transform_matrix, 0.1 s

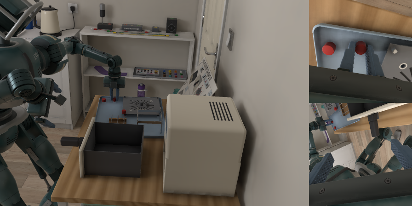R 409 -171 1079, -14 70 -70, 27 -65 -71, 110. L 236 486 801, -1 1 -100, 91 41 0, 20. Base. Camera 1090 -911 1587, -36 82 -44, 90 43 5
right matrix: 0.953 0.266 -0.142 0.409 0.287 -0.655 0.700 -0.171 0.093 -0.708 -0.700 1.079; gripper: 0.110
left matrix: -0.413 0.911 -0.009 0.236 0.911 0.413 0.011 0.486 0.014 -0.004 -1.000 0.801; gripper: 0.020
base: 0.000 0.000 0.000

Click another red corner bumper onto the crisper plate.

right matrix: 0.954 0.266 -0.142 0.409 0.287 -0.655 0.700 -0.171 0.093 -0.708 -0.700 1.079
left matrix: -0.413 0.911 -0.008 0.237 0.911 0.413 0.010 0.488 0.013 -0.004 -1.000 0.807; gripper: 0.000
